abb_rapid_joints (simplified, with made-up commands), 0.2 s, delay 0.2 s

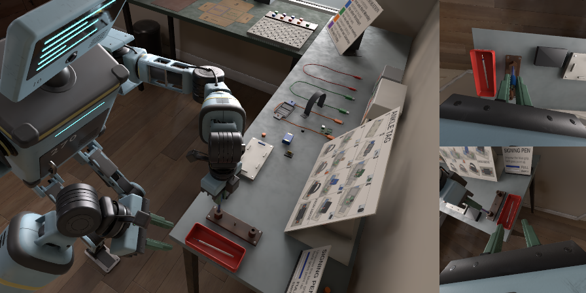R joints 105 40 -51 111 -108 82 31, 577 -128 190, 49 45 -75, 56 -82 -12, 38. L joints 124 13 -80 68 88 -100 -131, 603 64 115, 0 -1 -100, 11 99 -1, 13. Torso joints 337. Camera 798 -313 806, -32 58 -75, 85 53 5
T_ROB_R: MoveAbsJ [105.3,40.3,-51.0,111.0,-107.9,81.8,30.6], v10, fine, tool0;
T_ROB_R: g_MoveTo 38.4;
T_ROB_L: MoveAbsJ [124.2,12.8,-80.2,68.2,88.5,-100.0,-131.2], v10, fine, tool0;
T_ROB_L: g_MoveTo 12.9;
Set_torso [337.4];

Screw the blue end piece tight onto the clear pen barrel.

T_ROB_R: MoveAbsJ [105.2,40.4,-51.1,111.1,-108.0,81.7,30.6], v10, fine, tool0;
T_ROB_L: MoveAbsJ [124.2,12.8,-80.5,68.2,88.3,-99.7,-124.1], v10, fine, tool0;
T_ROB_L: g_MoveTo 27.9;
Set_torso [338.3];
